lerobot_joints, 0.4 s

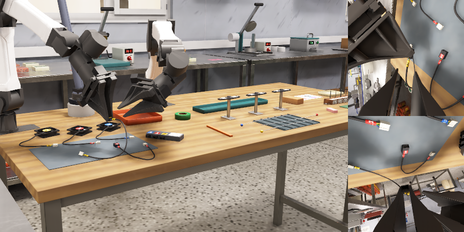R joints 27 -2 123 14 99 18, 420 -133 90, 70 17 -70, -14 99 10, 12. L joints 30 49 57 38 41 40, 452 -99 110, -5 -84 -53, 9 53 -84, 27. Camera 1400 -715 369, -74 63 -24, 64 77 1
{"right_j1.pos": 27.0, "right_j2.pos": -1.7, "right_j3.pos": 122.7, "right_j4.pos": 13.9, "right_j5.pos": 99.5, "right_j6.pos": 17.7, "right_grip.pos": 16, "left_j1.pos": 30.3, "left_j2.pos": 49.1, "left_j3.pos": 57.5, "left_j4.pos": 37.9, "left_j5.pos": 41.0, "left_j6.pos": 40.1, "left_grip.pos": 36}

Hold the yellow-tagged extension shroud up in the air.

{"right_j1.pos": 27.0, "right_j2.pos": -1.7, "right_j3.pos": 122.7, "right_j4.pos": 13.9, "right_j5.pos": 99.5, "right_j6.pos": 17.7, "right_grip.pos": 3, "left_j1.pos": 31.6, "left_j2.pos": 49.6, "left_j3.pos": 61.8, "left_j4.pos": 30.2, "left_j5.pos": 40.8, "left_j6.pos": 42.9, "left_grip.pos": 27}
